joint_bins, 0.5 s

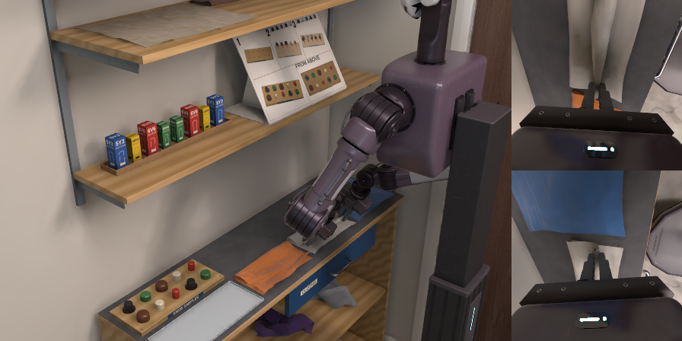R joints -25 8 -19 103 16 -51 95, 376 -157 844, 42 0 -91, -91 0 -42, 8. L joints 21 30 -78 95 -4 -64 -6, 383 48 845, 42 0 -91, -91 0 -42, 8. Torso joints 916. Base. Camera -589 1445 1966, 58 -68 -45, -76 -64 -1

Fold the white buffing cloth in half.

133 124 133 128 121 110 128 44 114 122 157 126 98 125 129 44 128 128 128 128
